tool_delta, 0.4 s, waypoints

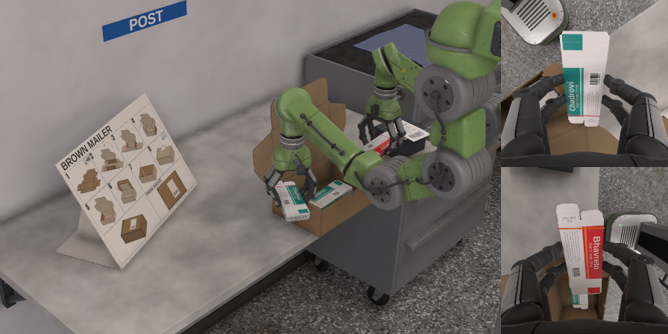R 364 1038 1867, 1 100 0, 72 0 -69, 52, tips 19 -36 147, 18 32 146, -18 34 146, -18 -35 146. L 99 1038 1596, 0 100 -1, -98 0 -20, 53, tips 19 34 146, 18 -35 146, -18 -34 146, -18 34 146. Base. Camera 1161, 0 51 86, 100 0 0

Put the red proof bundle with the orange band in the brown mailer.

R500499500501499500485t500515497i500480495m500480495r500520496 L432418498501499565485t500486496i500520495m500521495r500481495 B500500500
